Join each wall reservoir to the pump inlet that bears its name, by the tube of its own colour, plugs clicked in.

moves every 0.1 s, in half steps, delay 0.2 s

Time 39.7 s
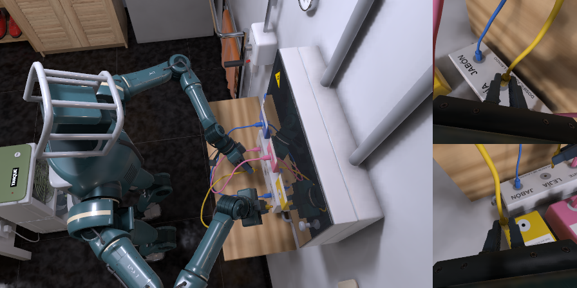C564 R544767322557579523486482597016e473721246 L537800369566562458487564575016e466751456

R512508542 L516514498
R514506544e529490536 L520512497
R516502535e523488531 L522508496
R518502526 L522504498
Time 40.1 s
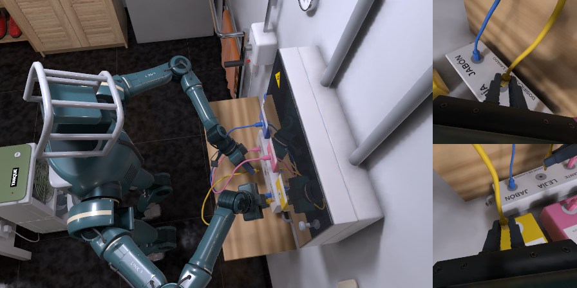C564 R545768327558578524484482597016e476721249 L539802369566562458488564576016e466752455

R518502514 L518502499
R516500506 L515500502
R513500501 L514500504
R511500501 L511500503
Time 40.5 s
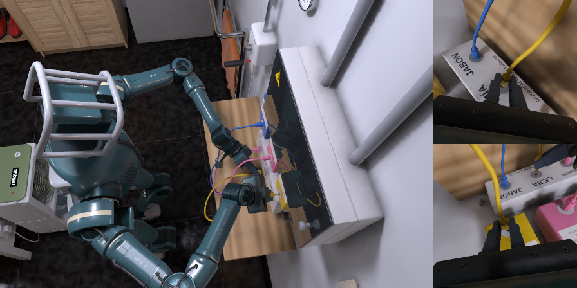C564 R549769333558578524484482597016e481719255 L544803368566562458488564576016e468752452

R511500503 L511500501
R511500503 L511500501
R508500500499500498500 L509500502
L507500502
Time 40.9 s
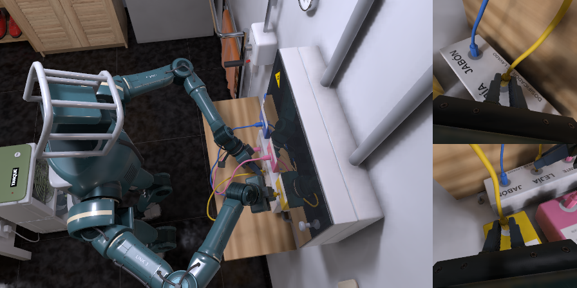C564 R551769334558578524484482597016e482720256 L546803369566562458488564576016e469751452

L507500502499498498500
hold
hold
hold
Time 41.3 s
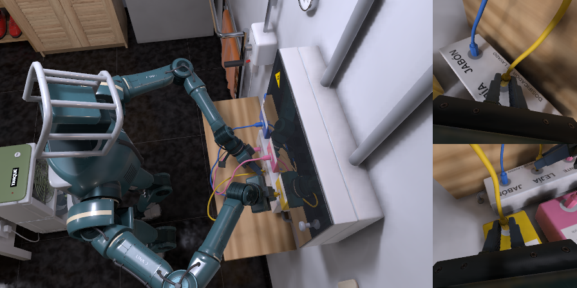C564 R552769334559577524484482597016e482720256 L547803369566562458488564576016e469751451

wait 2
R511500501 L511498503
R517500501 L516498504
R519498501 L519498503
R521498500 L522496504
R523498502 L524498506
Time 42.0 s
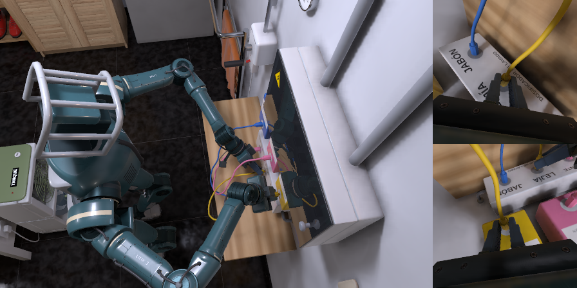C564 R553769334558578524484482597016e482720257 L547803369566562458488564576016e469751451

R526500503 L526498505
hold
R517502501 L519500501
hold
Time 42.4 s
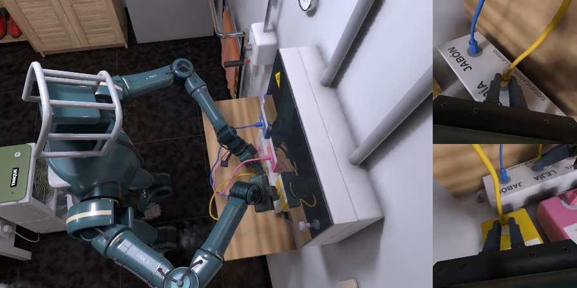C564 R554769334558578524484482597016e483720258 L549803369566562457488564576016e470750450

hold
R506502500 L506500500
R498502499 L498500499
R496502499 L496498499
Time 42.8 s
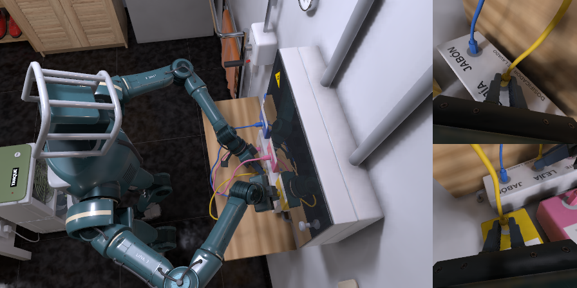C564 R554769334558578523484483597016e483720258 L549803369566562458488564576016e470750450

hold
hold
R498500499501500502519 L496498499500500500520
hold
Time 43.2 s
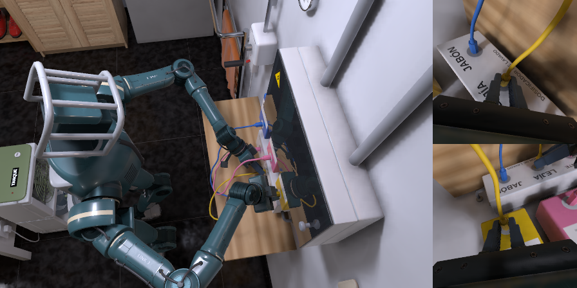C564 R554769334559577524484482597016e483720257 L549803369567562458488564576016e469751451

hold
R500500500
R498498499 L497500503
R486490496 L475490507
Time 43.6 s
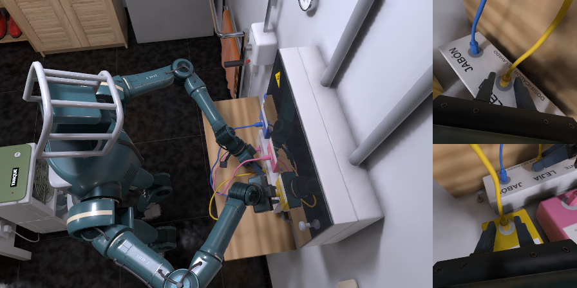C564 R553769334559577524484482597035e482720257 L548803369567561458488564576036e469751451

R472482489 L449478510
R459476480 L425472508
R455478471 L416470505501498502500e475490538
R455486458498502501500 L418454504501494504500e480478533
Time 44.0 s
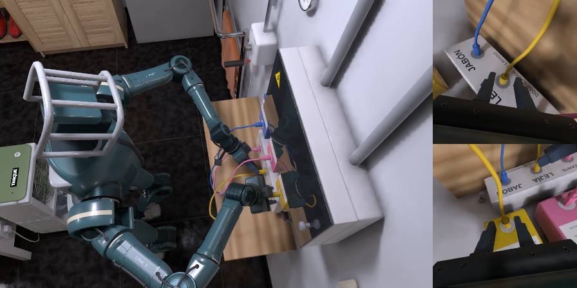C564 R550767332559577524484482597035e481720255 L541800370567561458488564576036e467751454

R461494449499502502500 L429436507504492505500e487462527
R467496441497502503500 L437424511504490505500e489454522
R470496438 L442422514505490505500
R469488442497500503500 L442420514510490506500
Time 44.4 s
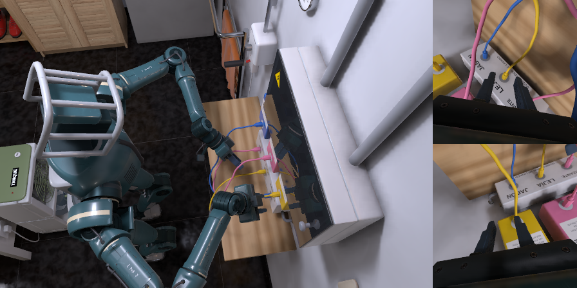C564 R541764323559578523485482597035e473720246 L525789372567564462484563576036e462747462

R470480446494500502500 L441422512514492506500
R472474452494500502500 L440426508518496505500
R474474459496500501500 L443432505520500505500
R476476467496500501500 L449442502522502504500
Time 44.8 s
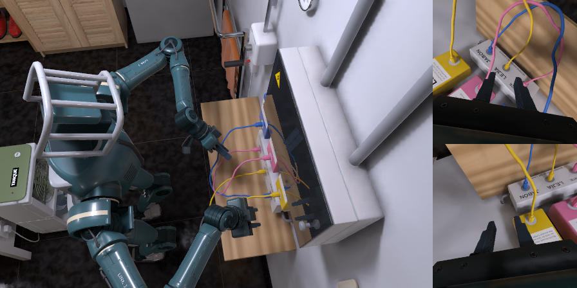C564 R534761311558579520485486598035e464722237 L512773375567568471477556579036e461736464

R482480474496500501500 L458456499520504505500
R489488484 L475476499514502504500
L491492498
R500500500
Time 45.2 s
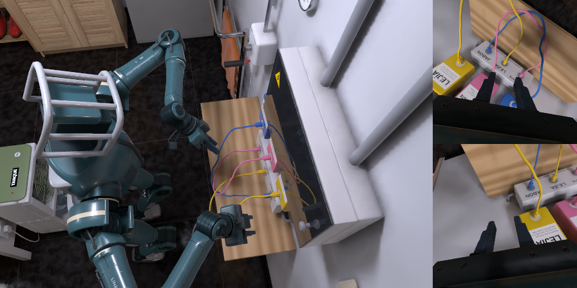C564 R530756305557580519485488598035e457723233 L502762375565574480477544587036e462724461

hold
hold
hold
hold
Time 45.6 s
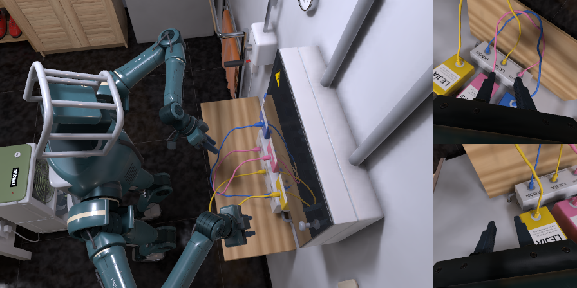C564 R530756304557580518485488598035e457723233 L502762375564574481476543587036e463722460

hold
hold
hold
hold
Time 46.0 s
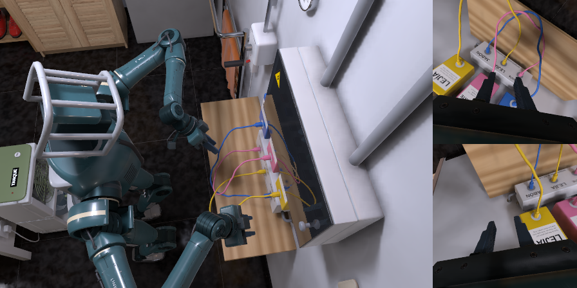C564 R530756304557580518485488598035e457723233 L502762375564574481476543587036e463722460

hold
hold
hold
hold
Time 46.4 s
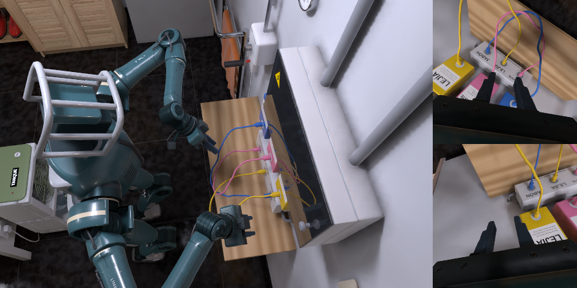C564 R530756304557580518485488598035e457723233 L502762375564574481476543587036e463722460

done
